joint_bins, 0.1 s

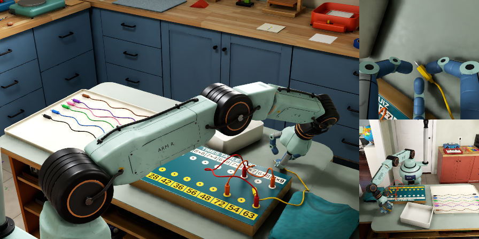R joints 23 67 38 35 74 69, 651 -146 823, 13 49 -86, -21 -83 -51, 24, tips 0 -20 133, 18 10 132, -17 10 132. Torso joints 248. Base. Camera -538 -620 1669, 71 51 -49, 57 -82 -2

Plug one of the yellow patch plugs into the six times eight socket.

129 124 138 131 121 130 43 128 128 128 128 128 128 128 128 128 128 128 128 128
